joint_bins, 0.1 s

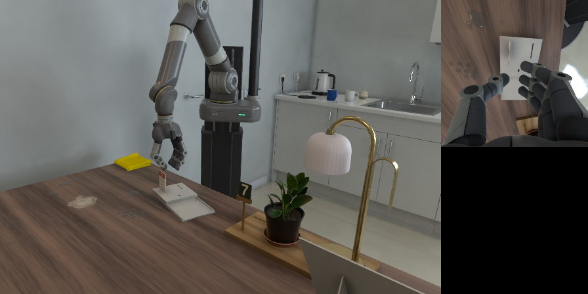R joints 33 32 5 120 -14 39 -160, 448 -204 155, -7 5 -100, -57 82 8, 19, tips 0 -23 176, 30 20 178, 0 20 179, -30 20 178. Torso joints 814. Base. Camera 1709 11 616, -96 -1 -29, -2 100 3

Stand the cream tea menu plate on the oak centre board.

134 130 130 129 123 127 130 32 128 128 128 128 128 128 128 128 128 128 128 128 128 128 128 128
